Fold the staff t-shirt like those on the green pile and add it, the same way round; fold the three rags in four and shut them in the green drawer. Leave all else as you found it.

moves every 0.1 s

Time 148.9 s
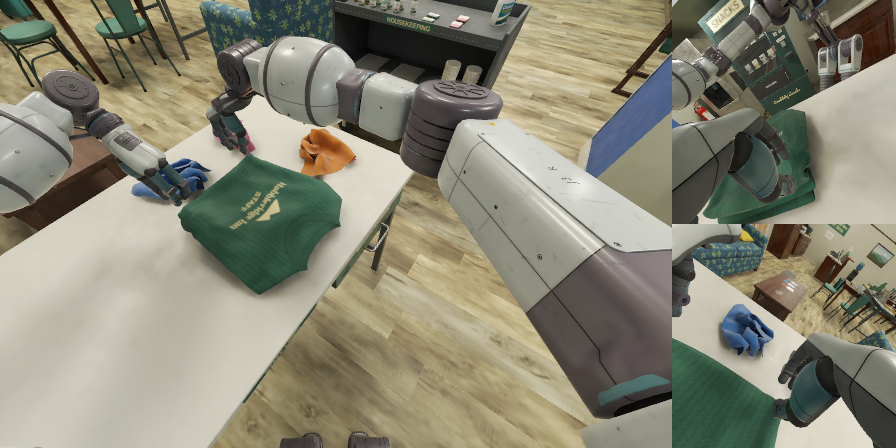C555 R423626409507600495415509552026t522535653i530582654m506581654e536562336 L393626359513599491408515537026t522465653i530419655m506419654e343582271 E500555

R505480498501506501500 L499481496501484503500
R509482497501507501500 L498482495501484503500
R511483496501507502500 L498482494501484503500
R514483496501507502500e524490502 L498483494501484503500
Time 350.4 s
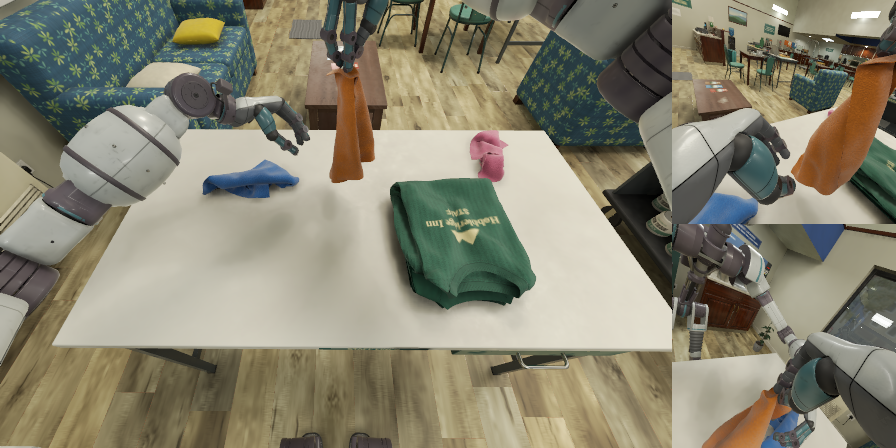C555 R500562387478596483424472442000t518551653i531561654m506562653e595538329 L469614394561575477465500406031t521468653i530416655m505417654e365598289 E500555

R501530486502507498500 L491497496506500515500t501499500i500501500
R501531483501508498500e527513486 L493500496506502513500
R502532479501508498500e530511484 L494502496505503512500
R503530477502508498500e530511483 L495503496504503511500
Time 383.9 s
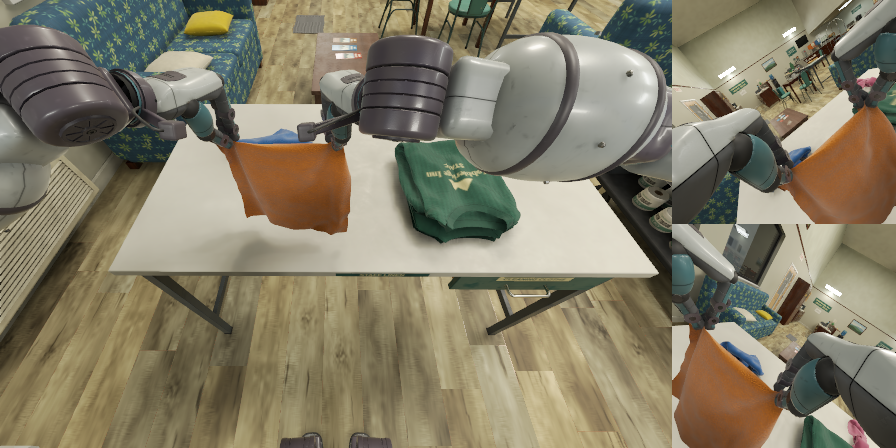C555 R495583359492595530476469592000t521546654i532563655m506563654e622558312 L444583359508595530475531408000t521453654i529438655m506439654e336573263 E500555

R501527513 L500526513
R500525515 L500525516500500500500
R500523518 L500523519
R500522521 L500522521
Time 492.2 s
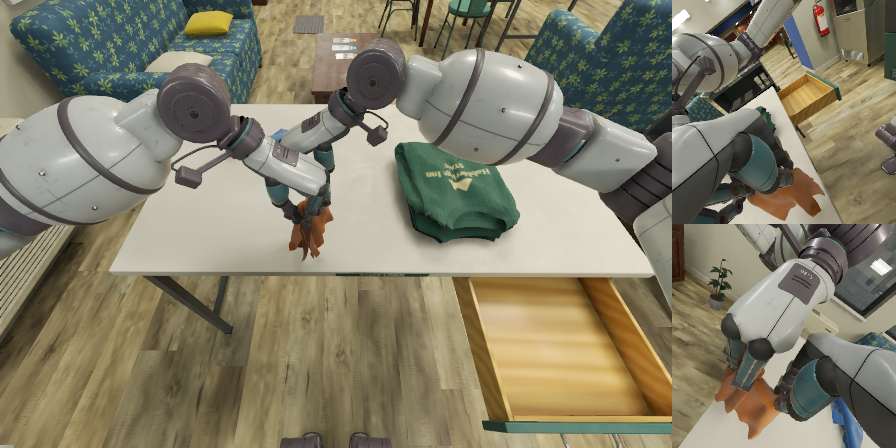C555 R480606350498600500400498501000t520541654i529559653m507562653e613571315 L480606327502600500400502501000t520458654i529439654m505438656e355584288 E500555

R502501493 L502500494500499500500
R500501498
L500500500
hold
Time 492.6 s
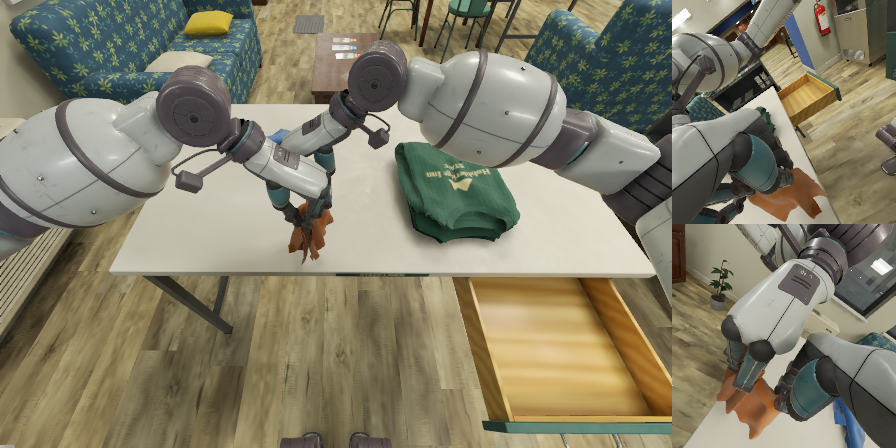C555 R481606348498600500400498501000t520541654i529559653m507562653e614571314 L481606326502600500400502500000t520458654i529439654m506438655e355584287 E500555

hold
hold
hold
hold
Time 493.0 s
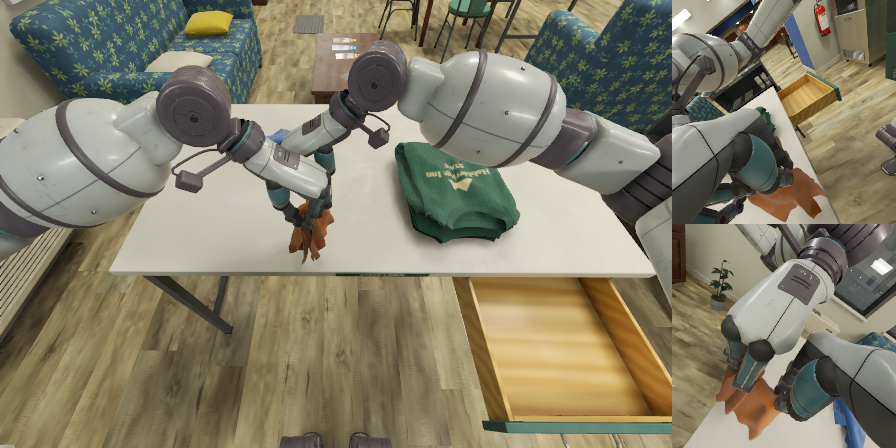C555 R481606348498600500400498501000t520541654i529559653m507562653e613571314 L481606326502600500400502500000t520458654i529439654m506438655e355584287 E500555

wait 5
B500499500
B499496498
B497491495
B494486492
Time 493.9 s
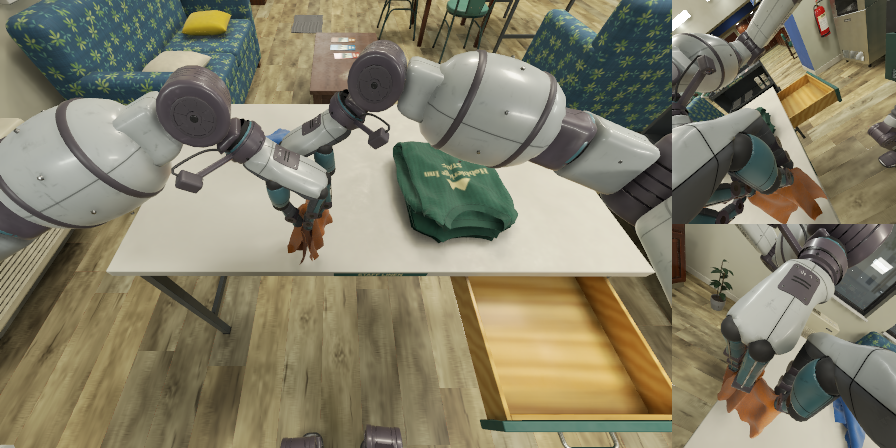C555 R481606348498600499400498501000t520541654i529559653m507562653e614571314 L481606326502600500400502500000t520458654i529439654m506438655e356584287 E500555

B492481490
B491476488
B489472486
B488470484
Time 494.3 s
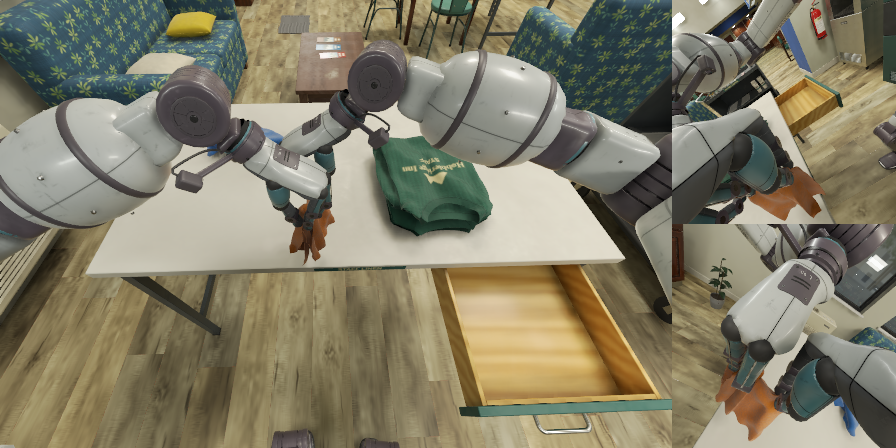C555 R481606348498600500400498501000t520541654i529559653m507562653e614571314 L481606326502600500400502500000t520458654i529439654m506438655e355584287 E500555

B487467482
B486465481
B485464481
B485463481
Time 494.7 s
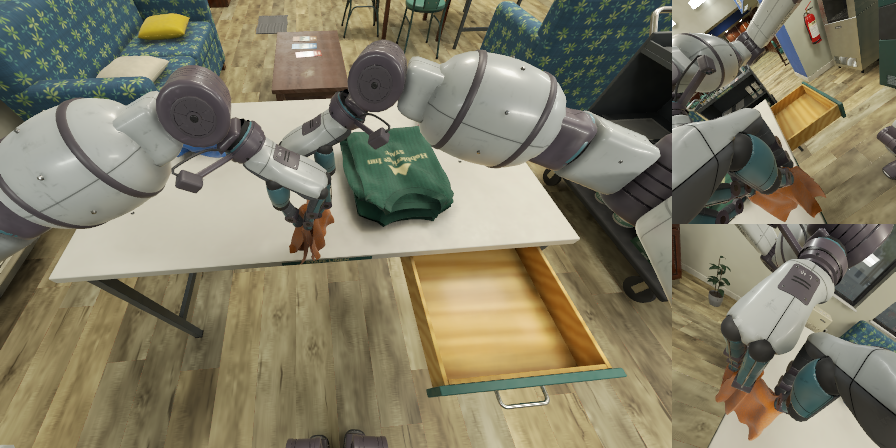C555 R481606348498600500400498501000t520541654i529559653m507562653e613571314 L481606326502600500400502500000t520458654i529439654m506438655e355584287 E500555

B485463480
B486464480
B486466481
B487467483
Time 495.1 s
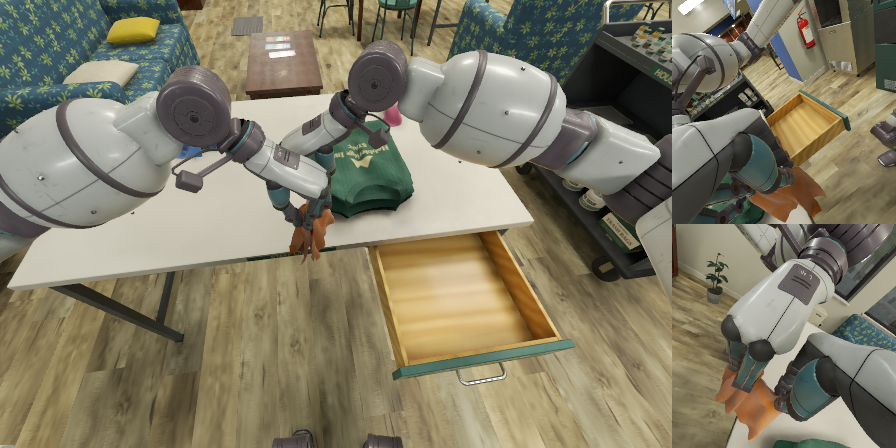C555 R481606348498600500400498501000t520541654i529559653m507562653e613571314 L481606326502600500400502500000t521458654i529439654m506438655e355584287 E500555

B488470485
B490474486
B491478488
B493482490
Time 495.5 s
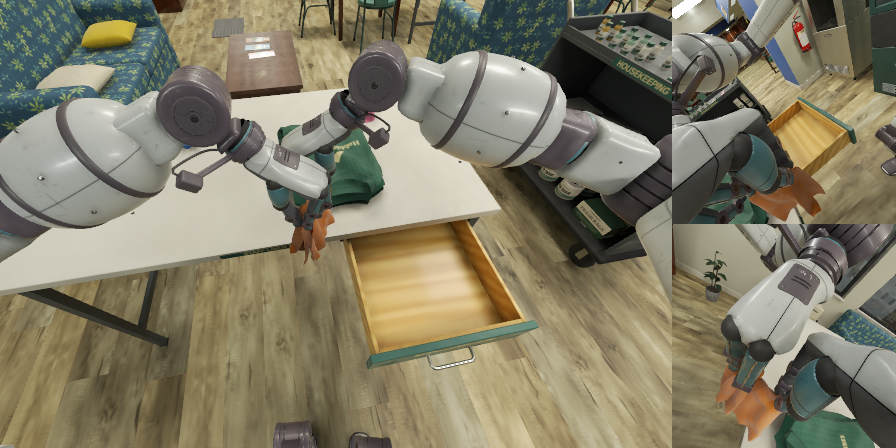C555 R480606348498600500400498501000t520541654i529559653m507562653e613571315 L481606326502600500400502500000t521458654i529439654m506438655e355584288 E500555

B495487493
B497492496
hold
hold
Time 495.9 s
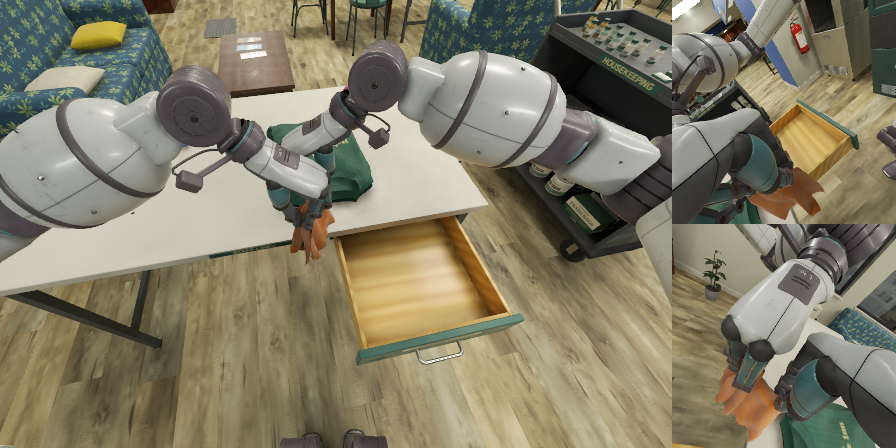C555 R480606348498600500400498501000t520541654i529559653m507562653e613571315 L481606326502600500400502500000t521458654i529439654m506438655e355584288 E500555

hold
hold
hold
hold
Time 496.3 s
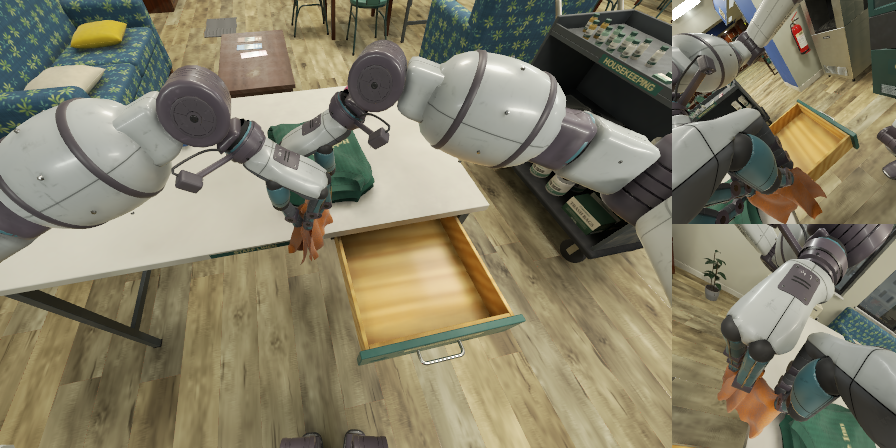C555 R481606348498600500400498501000t520541654i529559653m507562653e614571314 L481606326502600500400502500000t521458654i529439654m506438655e355584287 E500555

hold
hold
hold
hold
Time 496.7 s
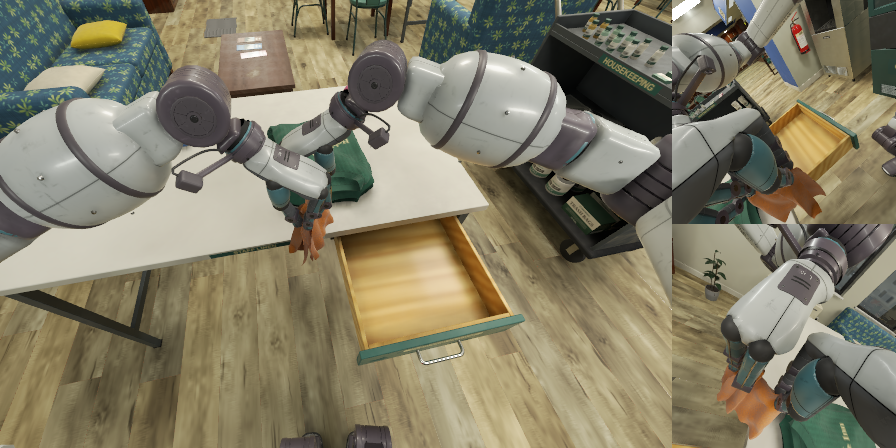C555 R481606348498600500400498501000t520541654i529559653m507562653e614571314 L481606326502600500400502500000t521458654i529439654m506438655e355584287 E500555

hold
hold
hold
hold
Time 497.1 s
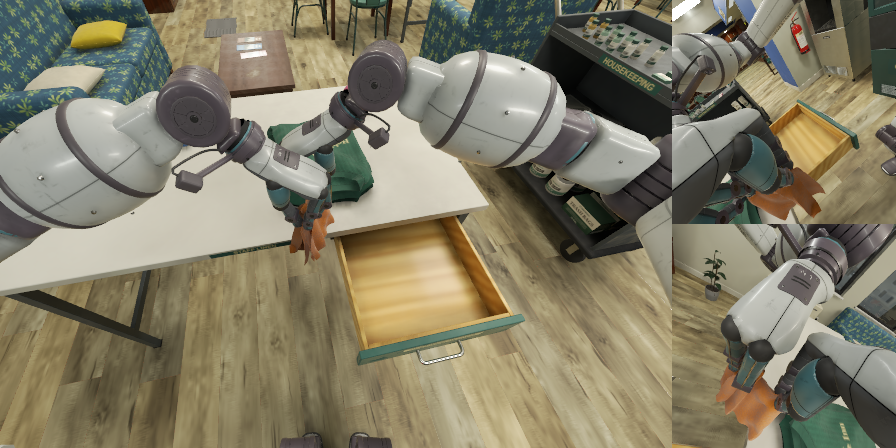C555 R481606348498600500400498501000t520541654i529559653m507562653e613571314 L481606326502600500400502500000t521458654i529439654m506438655e355584287 E500555

hold
hold
hold
hold
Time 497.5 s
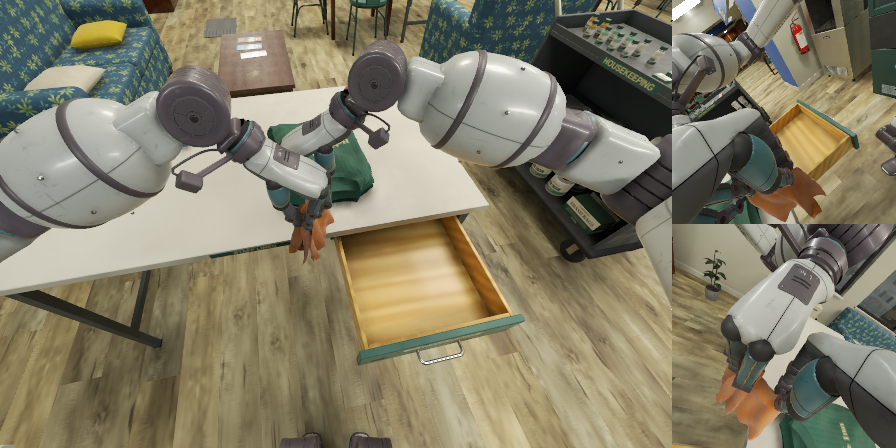C555 R481606348498600500400498501000t520541654i529559653m507562653e613571314 L481606326502600500400502500000t521458654i529439654m506438655e355584287 E500555

hold
hold
R500506496501499500500 L501506496501499500500
R501513492502498500500 L502513492501498500500
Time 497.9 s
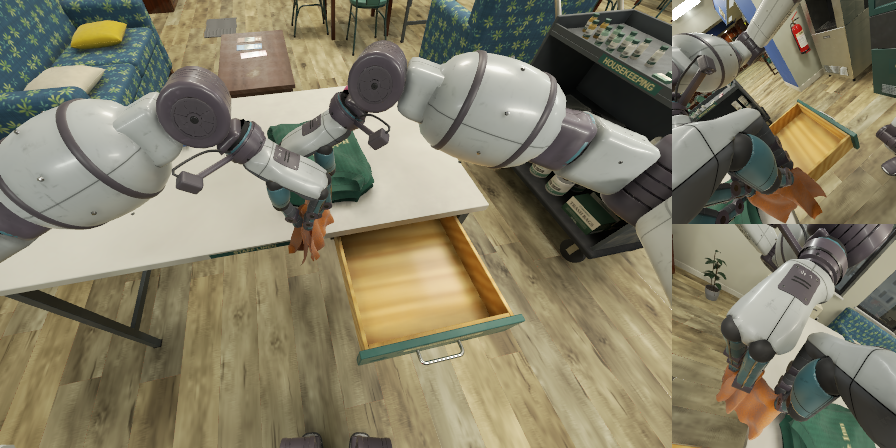C555 R481607348498600500400498500000t520541654i529559653m507562653e614571314 L481607326502600500400502499000t521458654i529439654m506438655e355585287 E500555

R502520489502496500500 L503520488502497500500
R502523487503495500500 L504524487503496500500
R501527487503495501500 L505528487503496500500
R502529489503495501500 L505529489504495500500
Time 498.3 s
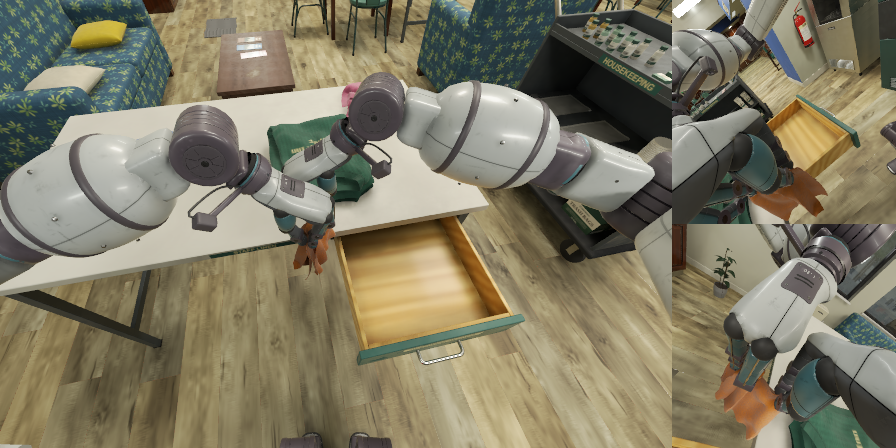C555 R481617343497600504400498494000t520541654i529559653m507562653e616577311 L483617321502600504400502494000t521458654i529439654m506438655e354589282 E500555

R502530491503495500500 L505530491504495500500
R502530493504495500500e503510493 L504530493504496500500
R502530495504496500500 L505531495503496500500
R502530497504496501500 L505531496504496500500
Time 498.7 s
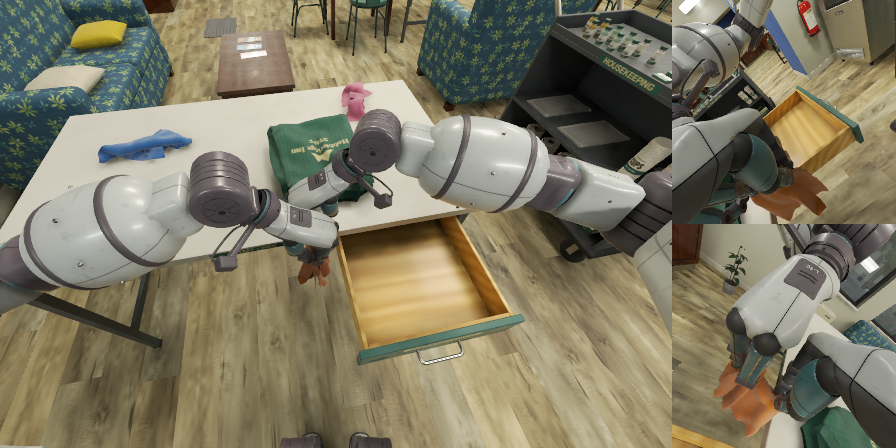C555 R482630340497600509401498487000t520541654i529559653m507562653e617582307 L485630318501600509401502488000t521458654i529439654m506438655e354596276 E500555

R503531497503496501500 L506531497504495501500
R504531497503495501500 L507530498504495501500
R506529499504496500500 L510529500504496500500
R509527501504497500500 L513527501504497500500
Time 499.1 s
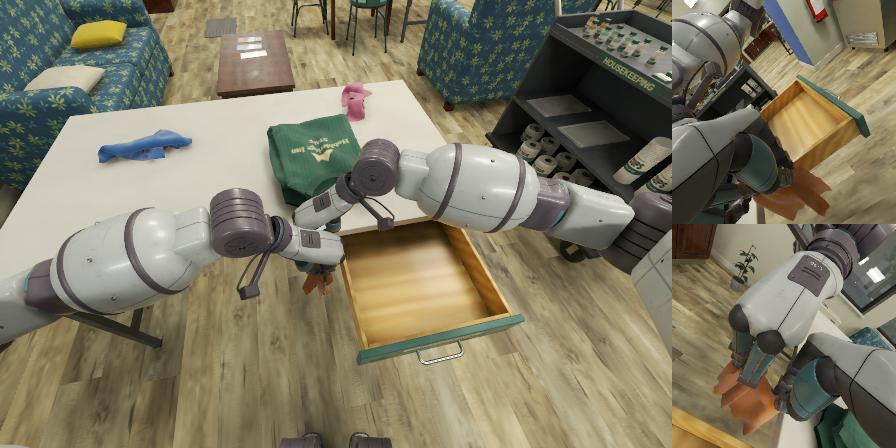C555 R484643339495599514402498481000t520541654i529559653m507562653e618588303 L488643318499599514402502481000t520458654i529439654m506438655e356603272 E500555

R516523503 L518523504
R523518505e515499487 L524518506
R527514507501500501500e518495486 L527515506501500500500
R528512507 L528513506
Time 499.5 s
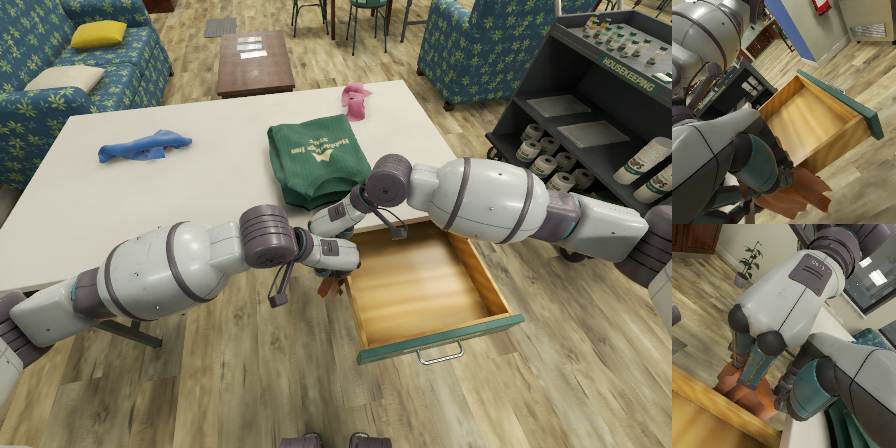C555 R492651341494599516402498479000t520541654i529559653m507562653e624589298 L497652320499599516402502480000t520458654i529439654m506438655e365612274 E500555

R528512507 L527512506501500500500
R528512507 L527511507e526515513
R528512506 L528511506e527514513
R528511507 L529511507501499500500e528514512
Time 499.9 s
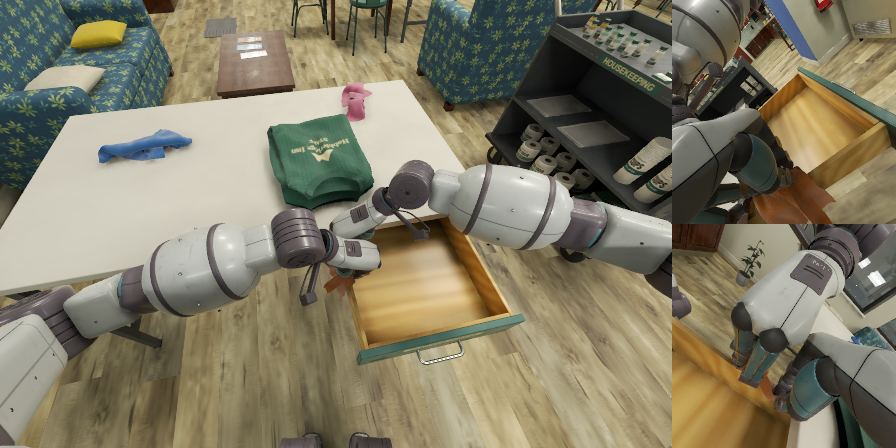C555 R504656344494598516402497479000t520541654i529559653m507562653e631587291 L509656322499599517402502480000t520458654i529439654m506438655e376619279 E500555

R529510507 L530510507
R529510507 L530510507
R529511507 L529510507t503476493
R527513507 L528512507
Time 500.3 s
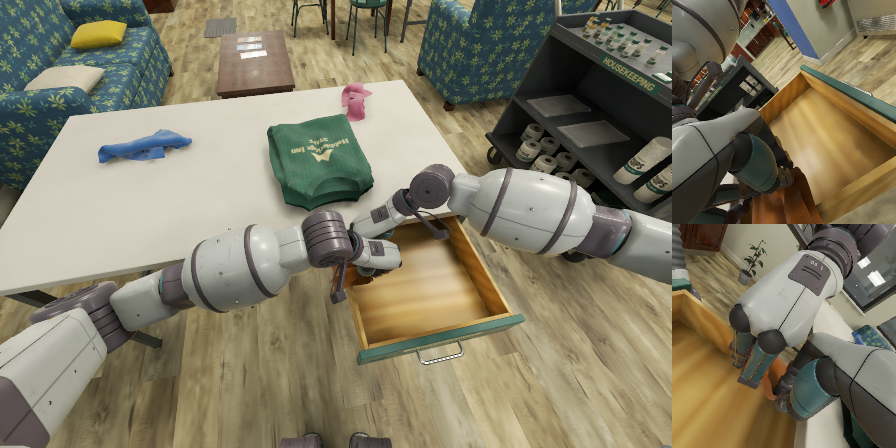C555 R517661347493598516402497479000t520541654i529559653m507562653e637586285 L521661325499598517402502479000t520458654i529439654m506438655e388624284 E500555

R527514506 L527514506
R526515506 L527515506
R527516505e508497491 L527515506
R526516505e507496492 L527515506
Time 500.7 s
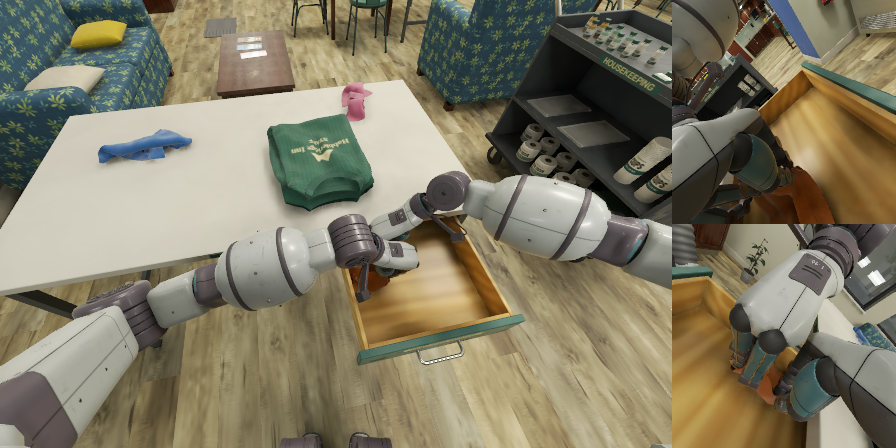C555 R528667349493598516402497479000t520541654i529559653m507562653e640586280 L533667328498598517402502479000t520457655i529438654m506439655e400629286 E500555

R527514506 L527514506
R528513506 L528513506
R528513506500500499500 L528513506
R528512506 L529511506
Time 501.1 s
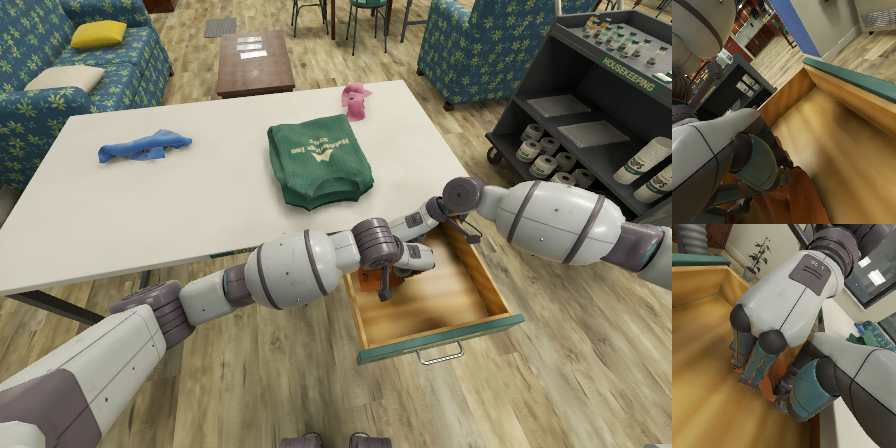C555 R540673352494598516402497479000t520541654i529559653m507562653e643585276 L544674330498598517402502479000t520457655i529438654m506439655e411632288 E500555

R529510507 L529510506
R529509507 L530508506
R529508506 L530507507
R529506506e506495494 L530506507
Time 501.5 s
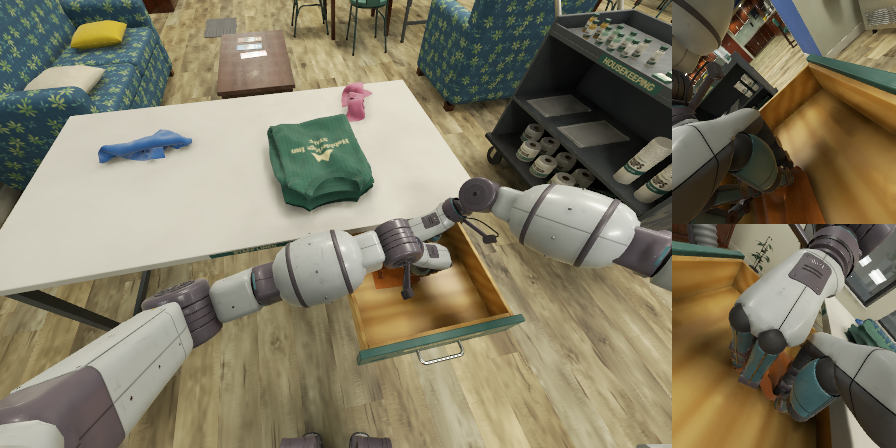C555 R552677355494598516402497479000t520541654i529559653m507562653e645585272 L557678333498598517402502479000t520457655i529438654m506439655e424634290 E500555

R527504506e505494495 L527504506
R524503505e504496496 L524502505
R518502504 L518501504
R512502503 L512502502
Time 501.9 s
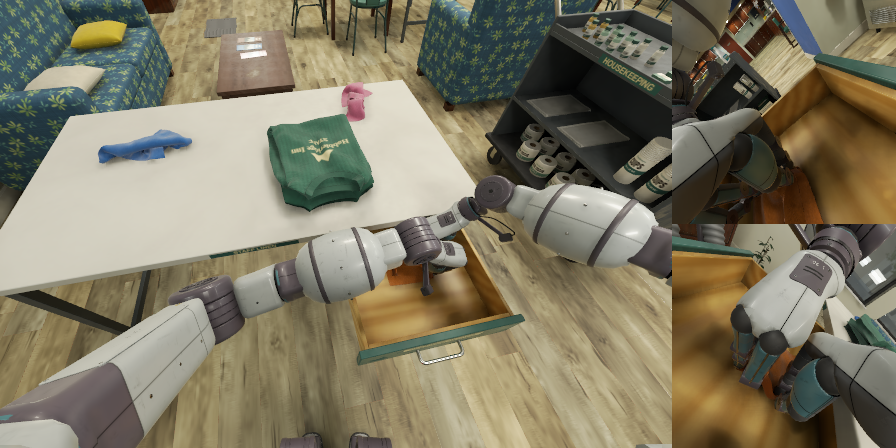C555 R563679357494598516402497479000t520541654i529559653m507562653e647583270 L567679335498598517402502479000t520457655i529438654m506439655e433634292 E500555

R506501502 L506500501
L502500500
hold
hold
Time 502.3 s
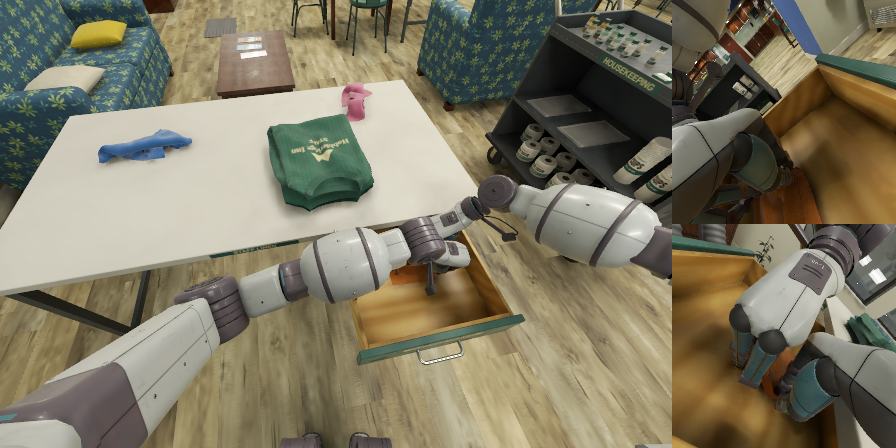C555 R564679357494598516402498479000t520541654i529559653m507562653e648583270 L569679335499598518402502479000t520457655i529438654m506439655e435634292 E500555

hold
R502501501 L503501501
R505501502 L505501501
R508502502 L508501502500501500500
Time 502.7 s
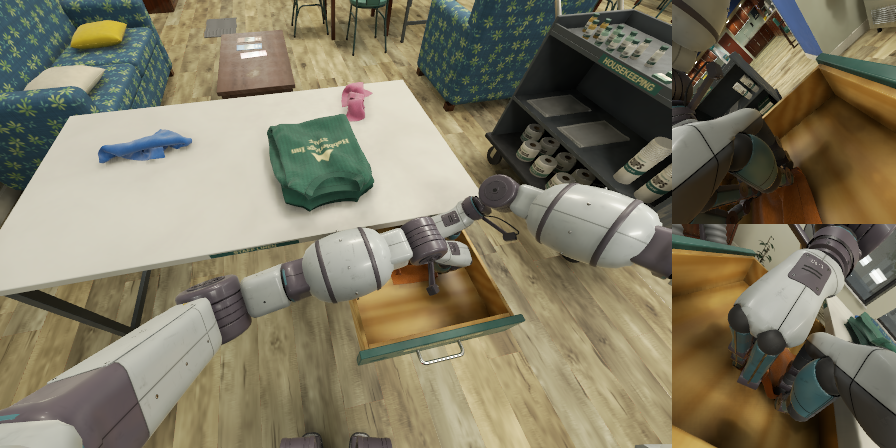C555 R565679358494598516402498479000t520541654i529559653m507562653e648583270 L570679336499598518402502479000t520457655i529438654m506439655e436634292 E500555

R510503502500499500500 L509502502
R510504502 L509503502
R508503502 L508503502
R506502502 L506501502
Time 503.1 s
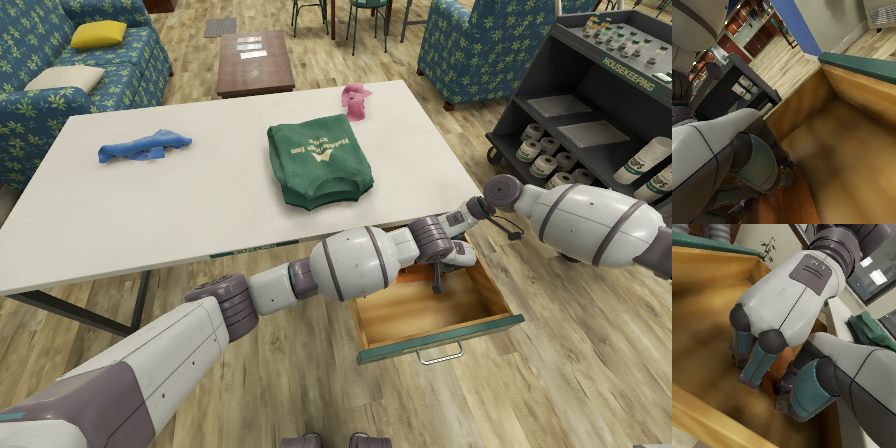C555 R569680358494598516402497478000t520541654i529559653m507562653e648583269 L574681337499598517402502480000t520457655i529438654m506439655e440634292 E500555

R504501502 L504500501e504497504
R502501501 L502500500
hold
hold
L500500500
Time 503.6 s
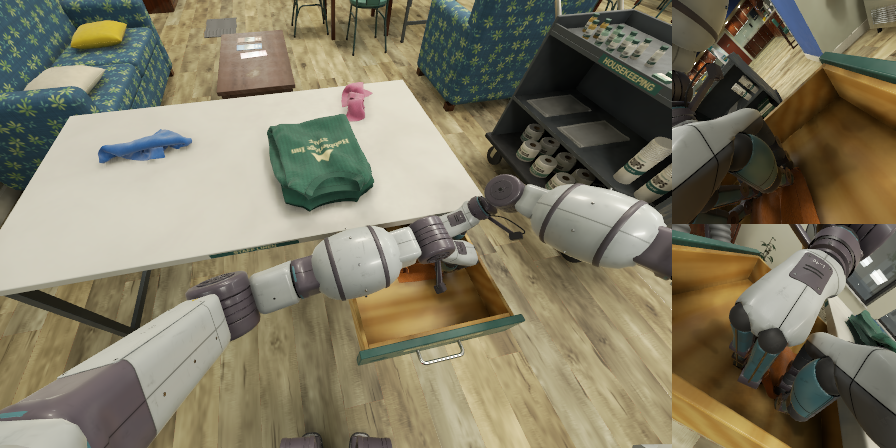C555 R570681359494598516402498478000t520541654i529559653m507562653e648584269 L575681337499598518402502480000t520457655i530438654m506439655e441633293 E500555

Li500508497
R501500500t502515496i500497499m499502500 L501500500t502483495i500504498m500501498
R502500501t502506498i501509502m499509501 L502500500t501494497i500498498m500492499
R503500501t501500499i501517502m499513501 L502500500t501502499i500487501m500486500
Rt501498500i500517501m500512501 L502500501t501504499i500486500m501487500
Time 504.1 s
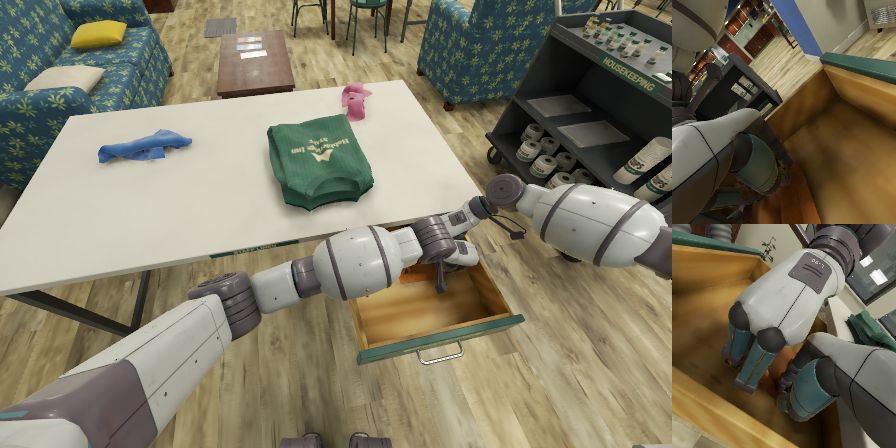C555 R571681359494598516402498478006t521543653i530568656m505571654e648583269 L575681337499598518402502480006t521456653i530431655m506429654e441633293 E500555

R502500500i500514499 L502500501t501506499i500486499m500490500
R502500500501501500500i500506499 L502500501t500503500i500494500m500496500
R503500500 L502500501i500499500m500499500
R502500500i500499500 L502500500i500502500
